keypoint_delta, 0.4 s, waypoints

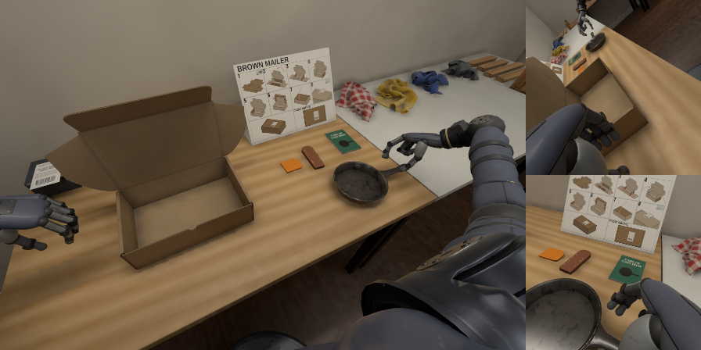R 431 514 523, -44 87 -21, -43 0 90, 52, tips 15 13 124, 24 80 125, 6 80 126, -10 40 66, -21 39 60. L -431 437 208, 0 100 0, -92 0 -40, 33, tips 14 -23 124, 20 -71 125, 4 -71 125, -13 -72 122, -28 -74 109. Base. Head -26 48. Camera 1380, 0 74 67, 100 0 0

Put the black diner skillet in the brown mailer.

R500558500498499504502499496t500500500i500500500m500500500r500500500l500500500 L500500500496500499505500503t500500500m500500500l500500500 B500500500
